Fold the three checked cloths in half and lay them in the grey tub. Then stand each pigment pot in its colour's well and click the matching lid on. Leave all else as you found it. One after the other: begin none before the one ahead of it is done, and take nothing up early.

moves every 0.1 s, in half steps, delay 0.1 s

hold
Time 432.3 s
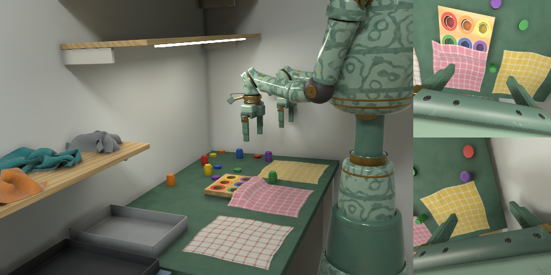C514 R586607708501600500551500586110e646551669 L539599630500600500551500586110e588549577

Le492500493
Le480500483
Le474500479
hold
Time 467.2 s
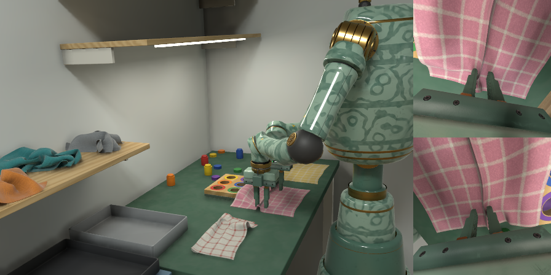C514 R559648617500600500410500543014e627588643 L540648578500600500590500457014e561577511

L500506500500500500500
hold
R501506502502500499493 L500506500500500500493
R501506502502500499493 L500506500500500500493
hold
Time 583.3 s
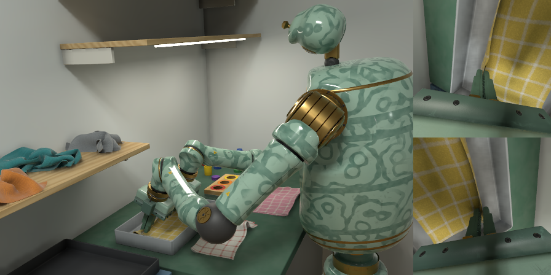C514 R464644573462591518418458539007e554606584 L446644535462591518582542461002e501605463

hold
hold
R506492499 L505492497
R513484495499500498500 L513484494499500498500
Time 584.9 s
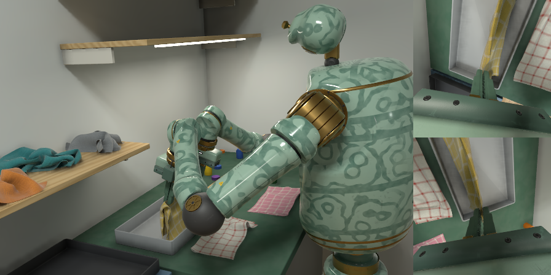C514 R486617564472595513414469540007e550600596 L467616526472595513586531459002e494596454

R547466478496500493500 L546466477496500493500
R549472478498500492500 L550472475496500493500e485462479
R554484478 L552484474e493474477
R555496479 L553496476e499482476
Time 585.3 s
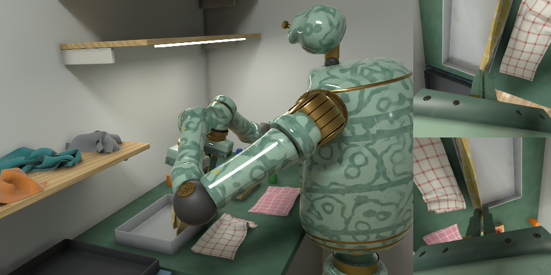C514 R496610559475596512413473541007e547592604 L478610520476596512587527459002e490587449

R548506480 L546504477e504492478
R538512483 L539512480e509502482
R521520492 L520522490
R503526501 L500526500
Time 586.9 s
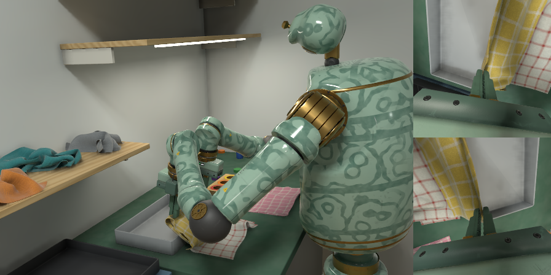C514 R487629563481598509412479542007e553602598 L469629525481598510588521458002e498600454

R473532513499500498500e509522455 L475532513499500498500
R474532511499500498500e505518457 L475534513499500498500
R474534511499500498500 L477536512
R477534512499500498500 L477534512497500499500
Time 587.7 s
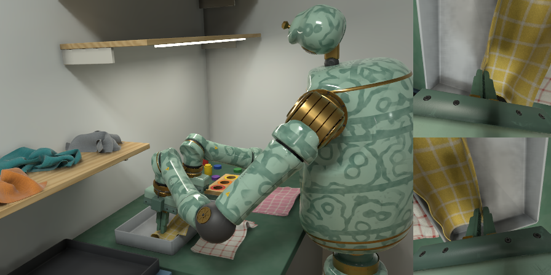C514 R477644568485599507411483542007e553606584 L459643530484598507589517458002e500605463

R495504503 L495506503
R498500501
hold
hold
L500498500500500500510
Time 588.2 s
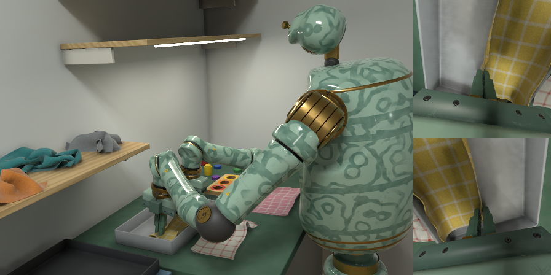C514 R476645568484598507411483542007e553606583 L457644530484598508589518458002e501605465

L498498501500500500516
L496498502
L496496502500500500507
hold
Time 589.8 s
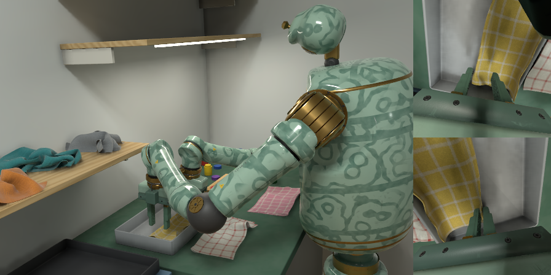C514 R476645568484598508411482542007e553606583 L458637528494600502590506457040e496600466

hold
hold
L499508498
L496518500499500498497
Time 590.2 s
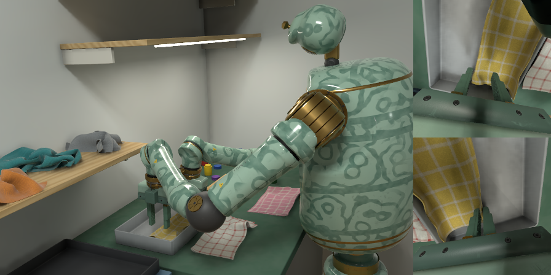C514 R476645568484598508411482542007e553606583 L458637528495600502590505457040e495600466

L493528499498500496500
L492534497
L495528498499500498500
L499518498
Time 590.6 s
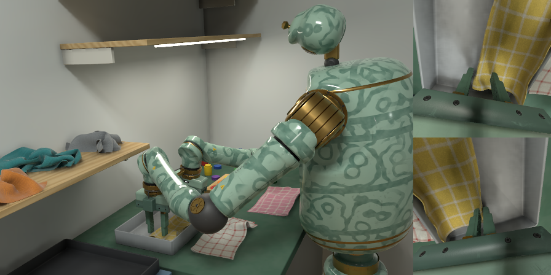C514 R476645568484598508411482542007e553606583 L457643528497600501590503457037e497601468

L500512500
L500512500
L500508500
R500500500 L502508499
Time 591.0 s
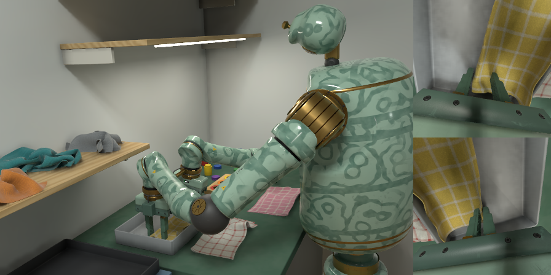C514 R476645568484598508411482542007e553606583 L456646528498600501590502457037e498602468

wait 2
L498506501501500502497
L496504502502500504493e508508503
L496504502
L496504502502500504495
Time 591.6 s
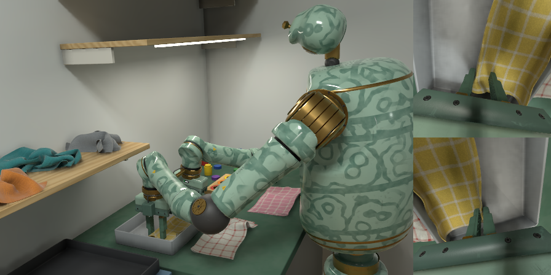C514 R476645568484598508411482542007e553606583 L456646528498600501590503457030e498603469

L496504502
L496504502502500504496
L496504502
L496504502501500502496
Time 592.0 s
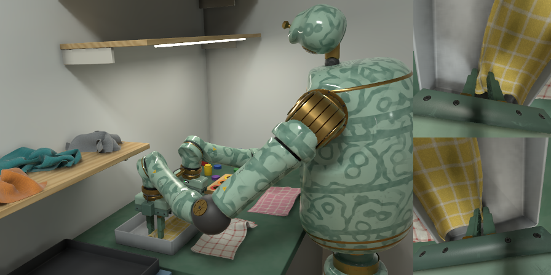C514 R476645568484598508411482542007e553606583 L455646528496600502590504457021e498603469

L496506502502500504500
L496504502502500504495
L496506500
L494506501501500502494
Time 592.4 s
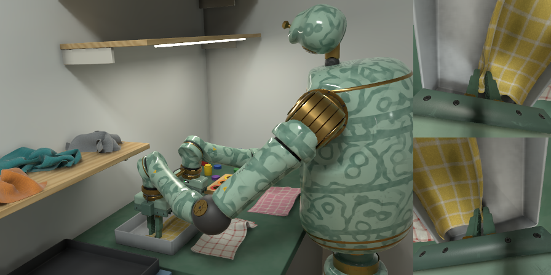C514 R476645568484598508411482542007e553606583 L454646529495600503590506457013e498603469

L496506502502500504494
L496506502502500504495
L496506500
L496506500
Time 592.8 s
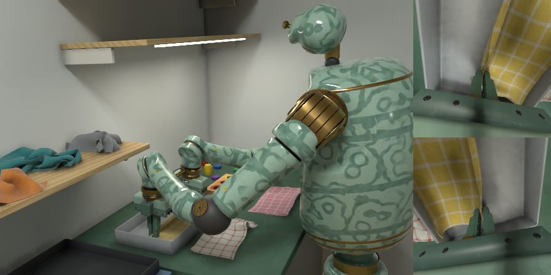C514 R476645568484598508411482542007e553605583 L453646529493600504590508457002e498603469

hold
hold
hold
hold
R500494500 L503498496499498503500
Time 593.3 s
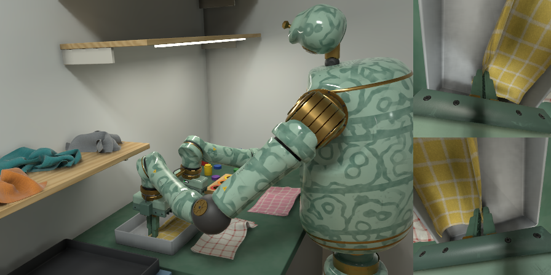C514 R476645568484598507411482542007e553606583 L453646530493600504590509457002e498603470

R500488500 L504490496501498506500
R501476502501500502500 L511474495504500509500
R503468501502500504500 L516458492506500513500
R506462499503500505500e496494520 L518452491506500513500
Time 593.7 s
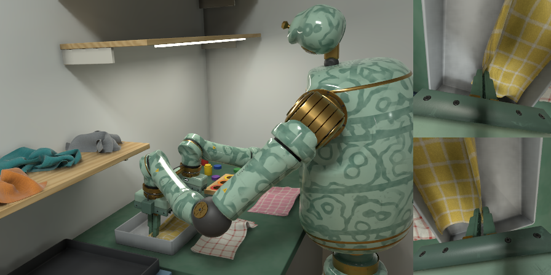C514 R476642569483598508411482542007e553605584 L454643529488599506590513458002e499604467

R510458497503500505500 L520452490505500511500
R513456495503500505500 L520452490504500509500
R518454491503500505500 L521450489504500507500
R522454491503500505500 L521450489503500505500
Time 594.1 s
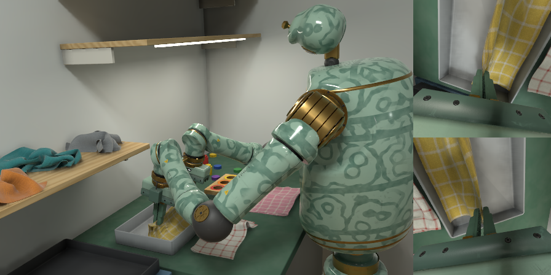C514 R478633568479597510412477542007e552604588 L458633527479597510588523458002e499603460

R522454491504500507500 L521450489503500505500
R524454490504500507500 L523452488503500505500e491484482
R525454487503500505500 L525454487503500505500
R529458487 L529456486
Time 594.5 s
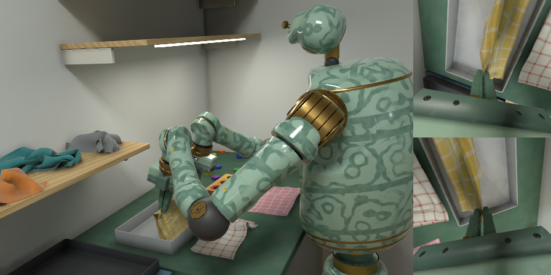C514 R482623566473596512414471541007e552602594 L463622525474596513587529459002e497599455

R535462485500500496500 L532460484497500499500
R537466484499500494500 L536464482497500495500
R540470482497500495500 L539468480497500495500
R544476480497500495500 L543476478497500495500
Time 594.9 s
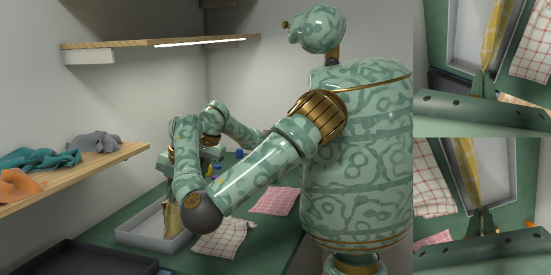C514 R489614562473596512414471541007e549596600 L470614521474596513587529459002e493592450

R546484481499500494500 L545482478497500495500
R545492482 L545492478e500484478
R542498481 L541498479
R533502486499502498500 L532500484
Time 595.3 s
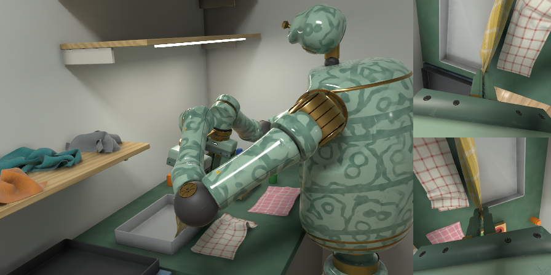C514 R499610558476596511413473541007e547590606 L479610517476596512587526459002e491586445

R522502491 L521500489
R512502496
hold
hold
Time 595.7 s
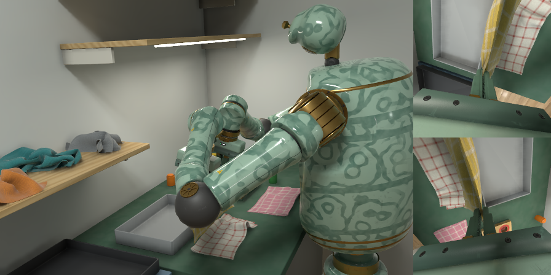C514 R504611555476596511413474542007e547589608 L484610515477597511587526459002e492585442

hold
hold
L502500499
hold
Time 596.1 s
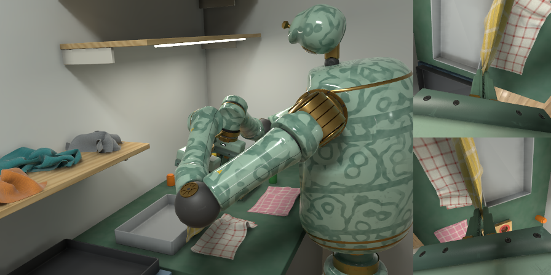C514 R504611555477597511413474542007e547589608 L484610515477597511587526459002e492585442

hold
hold
hold
hold
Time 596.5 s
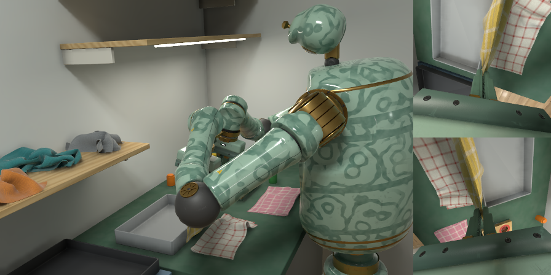C514 R504611555477597511413474542007e547589608 L484610515477597511587526459002e492585442

R496502502 L496502502
R489506505 L490506503
R482514509 L481514507501500502500
R475520513501500502500 L475520513
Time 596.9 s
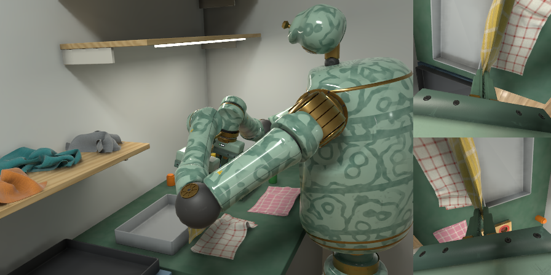C514 R503611556477597511413474542007e547589607 L483611515477597511587526459002e492586442

R471524514 L471524514e513534518
R470524515502500504500 L469524513500500504500
R468524516 L467526514501500506500
R468524516502500504500e511520490 L467526514503500505500
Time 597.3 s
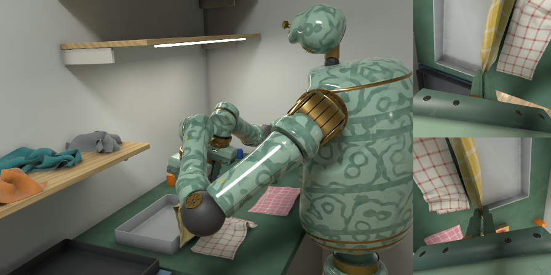C514 R496617559476596512413473541007e549594605 L477616518476596512587526459002e495592446

R468524516503500505500e509518491 L467524514503500505500
R467522514504500507500 L468522516502500508500
R467522514502500508500 L468522516502500508500
R467522514502500508500e517530471 L468524516504500507500e520530521
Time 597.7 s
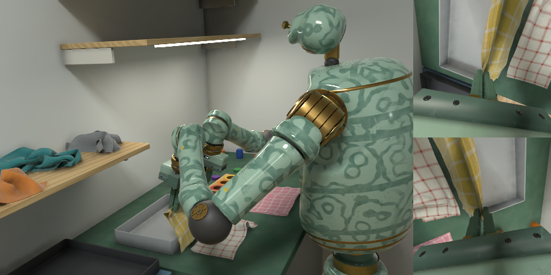C514 R489622562473595513414470541007e551599602 L469622521473595513586530459002e498599450

R468524516504500507500e515528468 L468526516503500505500e520530521
R469526513503500505500e514526466 L469526513503500505500
R469526513503500505500e513524464 L471526513504500507500
R471528513503500505500 L471526514
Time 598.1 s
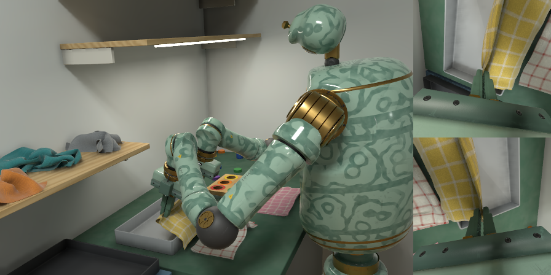C514 R482628566469594515415466540007e554604595 L462628525470594515585533460002e502604455

R471528514503500505500 L471528514503500505500
R471528514501500506500 L471528514501500506500
R471528514501500506500 L471528514501500506500
R469526513503500505500 L471528514503500505500
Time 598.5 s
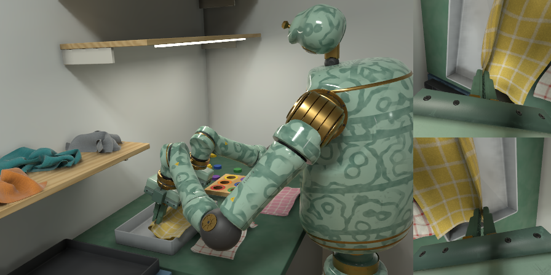C514 R476635569467593516416463540007e556607589 L456634528467593516584537460002e503607457

R469526513503500505500 L470526515503502505500
R470524515504500507500 L470526515504502507500
R470522515 L470524515
R471520513503500505500e492492493 L473520513502500504500
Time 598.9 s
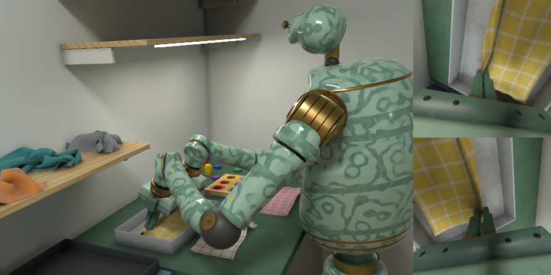C514 R469641572464592517417460539007e556608585 L449640531464591517582540460002e503607460

R477514512 L479514511
R486506507 L486508507
R495502503 L495502503501500502500
hold
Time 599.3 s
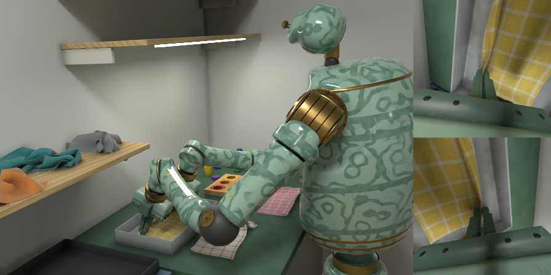C514 R464645574462591518418458539007e554606584 L444644533463591518582542461002e502607463

hold
hold
R498498501500500500503 L498500501500500500510
R496498502500500500514 L496500502500500500519
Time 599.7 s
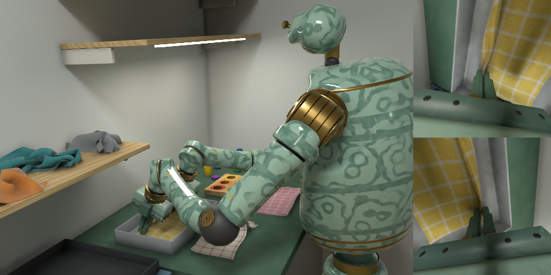C514 R464645575462591518418458538007e554606583 L444644534462591518582542461002e502607463

R496498502 L496498502
R496498502500500500509 L496498502500500500509
R496496502 L496498502
R495498503 L496502502
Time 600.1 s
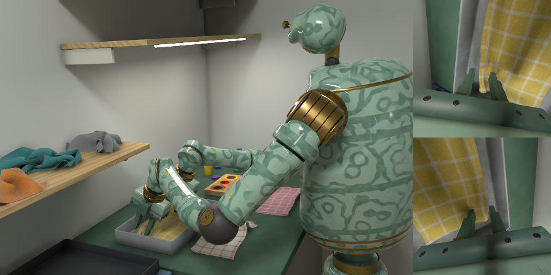C514 R463644575462591518418457538030e553605583 L443643534462591518582542461030e502606464

R495498503 L495500503
R496496502 L495498503
R496496502 L496498502
L498498501
